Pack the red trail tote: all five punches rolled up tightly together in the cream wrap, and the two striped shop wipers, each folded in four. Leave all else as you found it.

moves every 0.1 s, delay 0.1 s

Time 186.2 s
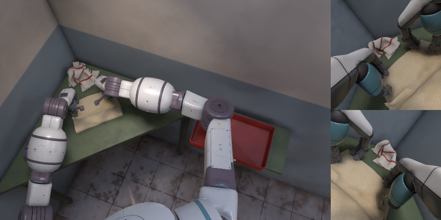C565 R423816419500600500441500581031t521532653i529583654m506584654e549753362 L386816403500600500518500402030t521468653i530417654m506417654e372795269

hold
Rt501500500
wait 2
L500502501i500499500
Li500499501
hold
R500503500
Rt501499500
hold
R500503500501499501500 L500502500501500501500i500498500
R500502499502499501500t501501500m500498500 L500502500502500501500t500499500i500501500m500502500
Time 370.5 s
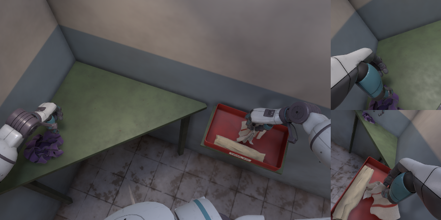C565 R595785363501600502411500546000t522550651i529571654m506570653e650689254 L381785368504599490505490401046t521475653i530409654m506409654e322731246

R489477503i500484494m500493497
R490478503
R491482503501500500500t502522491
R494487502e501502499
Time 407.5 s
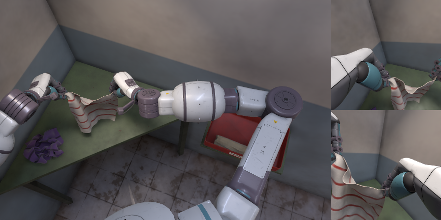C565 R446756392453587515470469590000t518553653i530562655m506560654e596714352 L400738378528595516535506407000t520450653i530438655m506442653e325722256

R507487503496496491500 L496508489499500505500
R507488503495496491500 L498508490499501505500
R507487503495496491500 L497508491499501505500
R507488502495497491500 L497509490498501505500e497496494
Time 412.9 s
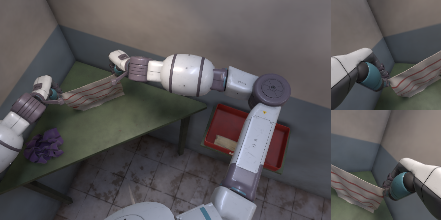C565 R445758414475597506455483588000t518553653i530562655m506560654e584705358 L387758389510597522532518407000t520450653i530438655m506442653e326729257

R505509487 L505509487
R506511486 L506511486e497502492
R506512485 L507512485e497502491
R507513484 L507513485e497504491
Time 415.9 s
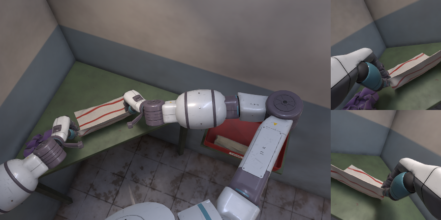C565 R458786385477597504455486588000t518553653i530562655m506560654e598719350 L400786360510598519533515407000t520450653i530438655m506442653e323740240

R493504517494502495500e482493511 L493504519492500498500
R494504518494502495500e481493511 L493504520492500498500
R493505517494502495500 L493505519493500499500
R493506517495502495500 L493506518494499499500
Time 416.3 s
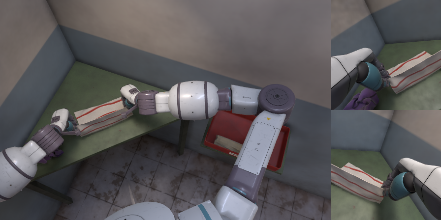C565 R455788392484599495457497590000t518553653i530562655m506560654e589715356 L397788368513599507533503406000t520450653i530438655m506442653e325739249

R493506517496502495500 L494506518494499500500
R494508516496501495500 L494508517494499500500
R494509516496501495500 L494508517494499500500e507497517
R493509516497501495500 L493508517495499500500e507497517
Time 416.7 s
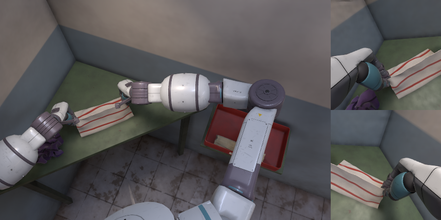C565 R453791397490599490459505591000t518553653i530562655m506560654e583715359 L395790374514599499534495406000t520450653i530438655m506442653e327739255

R493508516497501495500 L494508517495499500500e508498517
R494510515497501495500 L494510516495499500500
R493508515497501495500 L494508516495500500500
R495511513497501495500 L495511514495500501500
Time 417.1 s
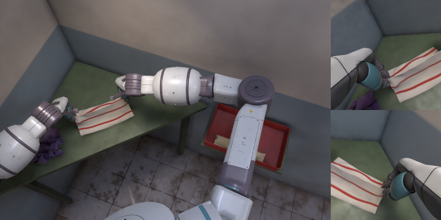C565 R450794404496599485461513591000t518553653i530562655m506560654e575714362 L392794380514599492535487407000t520450653i530438655m506442653e331738262

R495511512498501496500 L496511513496500501500
R496512511498501496500 L496512512497499501500
R496513510498501497500 L496513511497500501500
R496512510499500497500e484501505 L496513510497500501500
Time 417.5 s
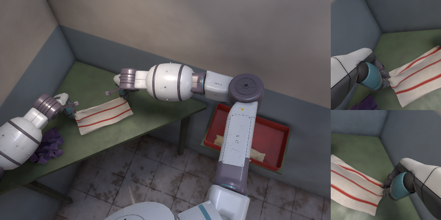C565 R448799409503598480463519591000t518553653i530562655m506560654e567716365 L390799386514598485535481408000t520450653i530438655m506442653e334740268

R495513510499500497500 L497512511497500501500
R496512510499500496500 L497512510497500501500e508500512
R496513509499501496500 L496512510497500501500
R497512508499501497500 L497512509498499501500
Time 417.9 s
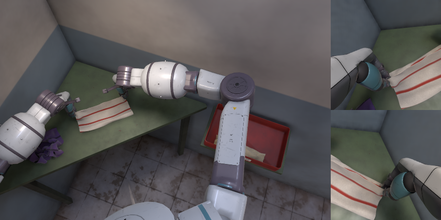C565 R447804413507597478464523590000t518553653i530562655m506560654e561717366 L389804390513597480535477409000t520450653i530438655m506442653e337741273

R497513507499501498500 L497513507498499501500
R497511506499501498500 L498511506498499502500
R497511505500501497500 L498511506498499502500
R498511505500501497500 L498511505498499502500
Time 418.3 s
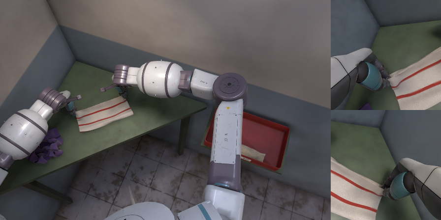C565 R445810416511596476467526590000t518553653i530562655m506560654e554719368 L388810393511597476537474411000t520450653i530438655m506442653e341742278

R498509504 L498509504
R499506503500500499500 L499506503499499501500
R499504502500500499500 L500504502
hold
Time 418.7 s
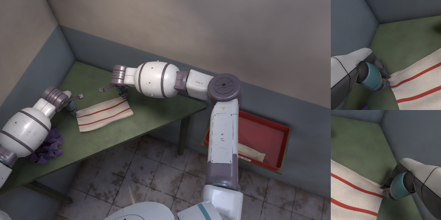C565 R445813417513596476468527591000t518553653i530562655m506560654e552721368 L387813394510596475538473412000t520450653i530438655m506442653e343743279

hold
hold
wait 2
R500499500t506526489i498481492m501492496 L499499500t504474489i498519492
Rt504511495i499496498m500505500 Lt503486494i499507497m500496500
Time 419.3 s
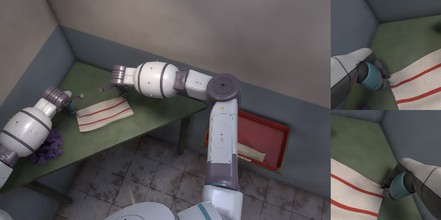C565 R445814418513596476468527591000t518553653i530562655m506560654e551721368 L387813395510596475538473412000t520450653i530438655m506442653e343744280

R500498501t503482501i499521502m499531504 L499498500t502507499i500488501m499483502
R500498501t502463501i500543501m499543501 L499498500t501522501i499475501m499468504
R500498501t504461502i499539499m500531500 L499498501t502524501i499475500m500479501
R501498500t500472500i499521498m501514498 L499498501t500519501i499483499m500487499
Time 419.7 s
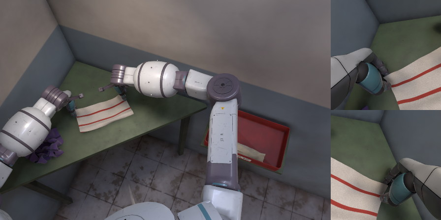C565 R445813418513596476468527591056t522522654i531597656m505599656e552721368 L386812395510596475538473412031t521467654i530417656m506415656e343743280

R501499500t500488499i498511498m501507499 Lt500508499i500492499m500494498
R500499501i499507499 L499498500t500503500
R500499501i500502499 Li500499500
R500497500i500499500 L498498501
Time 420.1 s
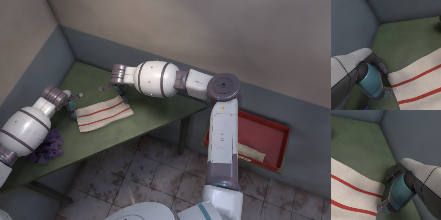C565 R445812418513596476468527591076t522510653i529608654m506605655e552720368 L386812395510596475538473412045t521475653i530409655m506410654e343743280

R499491497501498502500 L499496500
R497485493502494504500i500499501e511491499 L499492499500501500500
R496478488503490505500 L499488498501502499500e495492497
R494475484503488506500 L498484498502503499500
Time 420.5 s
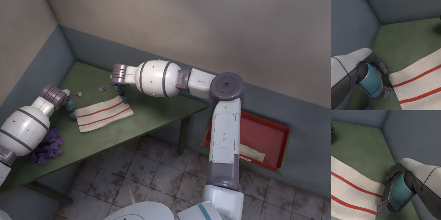C565 R444808416511597478462524589076t522510653i529606655m506606655e554719368 L386810395510596474538473411046t521475653i530409655m506409654e342742280

R491482484503486506500 L497482498
R489494486502485505500 L498484497501502500500
R488501488501485504500 L498484498501503500500
R487502488501484503500 L498484498502503499500
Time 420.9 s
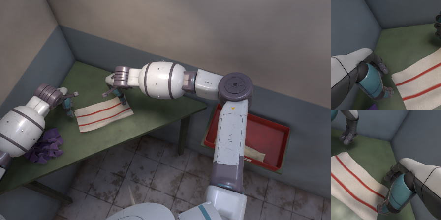C565 R440802410508598485443517580076t522510653i529606655m506606655e560717367 L385803394509597477534475409046t521475653i530409655m506409654e340739278

R488501487502484503500 L497486494502503499500
R488500487502484504500 L498488490502504500500
R489500487502485504500e501502500 L498490487502504500500
R489501487502485504500e501501500 L498492485502504500500
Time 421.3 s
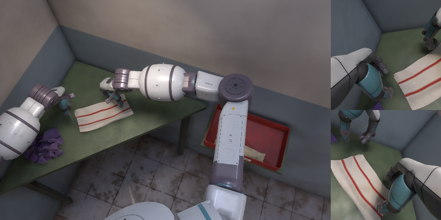C565 R435802405506599489425512566076t522510653i529606655m506606655e561719366 L384797391508597479529478407046t521475653i530409655m506409654e337737274

R488501488502485504500 L498493485502505500500
R488501488502484503500 L498492485502505500500
R490502490501484503500 L498493484502505499500e490494484
R492502493501484503500 L498493484502504499500
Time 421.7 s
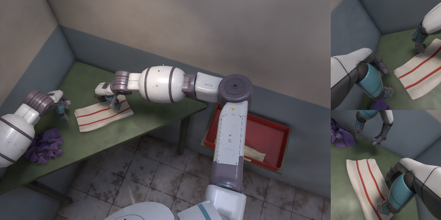C565 R430803400504600494412506547076t522510653i529606655m506606655e561720366 L383794385507598482523481405046t521475653i530409655m506409654e333736267

R493503496501485502500 L498492485502504500500
R494505496500484501500 L499493485502505500500
R494505497500484501500 L497492484502505500500
R494505496501484501500 L497493484502505499500
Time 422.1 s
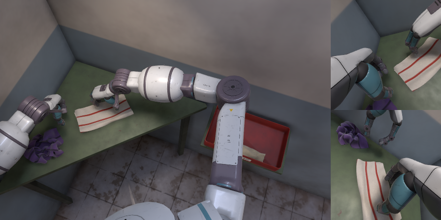C565 R427804398503600495403504526076t522510653i529606655m506606655e559722367 L382791379505599485517485403046t521475653i530409655m506409654e329734260

R494504496501484502500 L498492485502504499500
R495505496500484501500 L499492485502504500500
R495504498500484501500e491509501 L498492485502505500500
R494504497501484501500 L498492485502505500500
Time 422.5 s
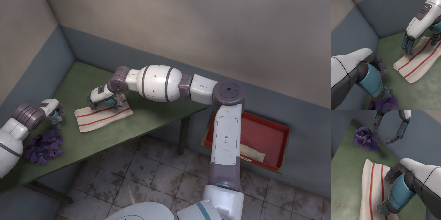C565 R425806397501600497400502503076t522510653i529606655m506606655e557727367 L381787372505599488510488401046t521475653i530409655m506409654e325733252

R494504497501484501500 L498494487502504500500
R494504497501484501500 L498495491
R495505497501484501500
R495505497501485501500 L500500499
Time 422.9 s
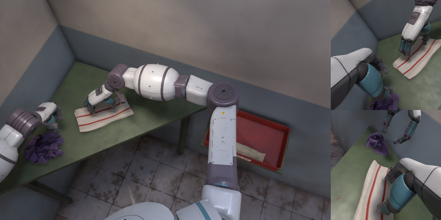C565 R422807395500600499402500479076t522510653i529606655m506606655e552731367 L380785368504600491506491401046t521475653i530409655m506409654e323733246

R495504498500488501500
R497503498500491500500
R498501498500495500500
hold
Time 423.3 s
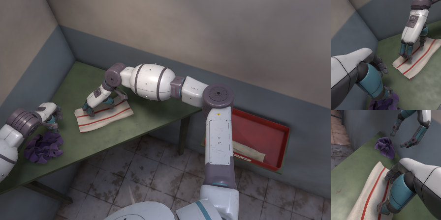C565 R420809394499600499407498463076t522510653i529606655m506606655e548736367 L380785368504599490506490401046t521475653i530409655m506409654e323733246

hold
L500500500500501500500
hold
hold
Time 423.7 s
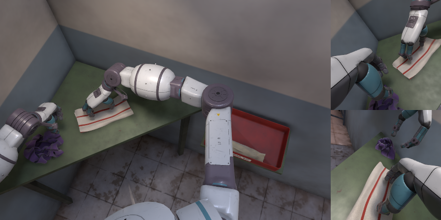C565 R420809394499600499407498463076t522510653i529606655m506606655e547736367 L380785368504599490505490401046t521475653i530409655m506409654e323733246

R500504502 L500500500
R500509504500499500500e496502500
R500512505
R500511505500499500500
